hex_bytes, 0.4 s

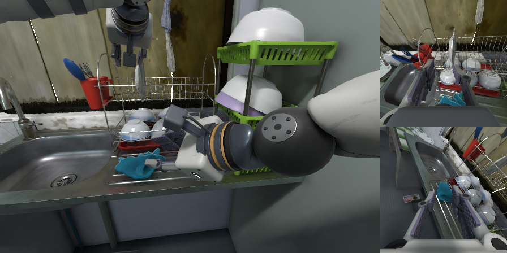R -62 174 276, -71 42 57, 32 -53 78, 36. L -165 -1 476, -37 46 81, 93 16 33, 42. Camera 337, 0 39 92, 100 0 0

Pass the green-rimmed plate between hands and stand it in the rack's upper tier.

done
